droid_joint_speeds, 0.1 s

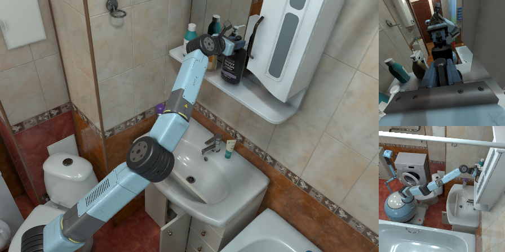R joints 26 49 85 51 -99 45 -136, 1102 46 1137, 98 -2 -20, -2 -100 0, 27. Camera 106 -637 1780, 54 48 -69, 72 -68 9

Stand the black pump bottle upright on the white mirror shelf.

[0.03, 0.00, -0.02, 0.07, -0.02, -0.02, 0.07, 1.00]
